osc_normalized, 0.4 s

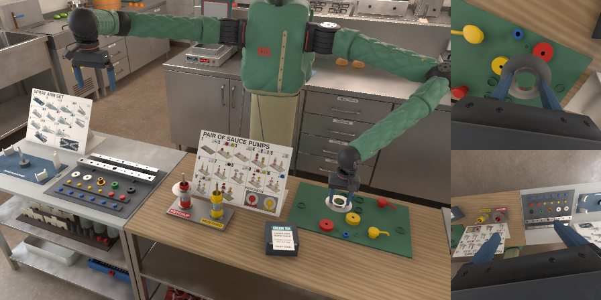R 863 -516 585, 0 0 -100, 0 -100 0, 110. L 702 369 116, 0 1 -100, 0 -100 -1, 55. Base. Camera 1820 171 1044, -81 -20 -55, -24 97 0

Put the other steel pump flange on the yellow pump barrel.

[0.000, -0.003, -0.001, 0.000, 0.000, 0.000, -1.00, 0.127, -0.549, 0.203, 0.000, 0.000, 0.000, 0.18, 0.000, 0.000, 0.000]
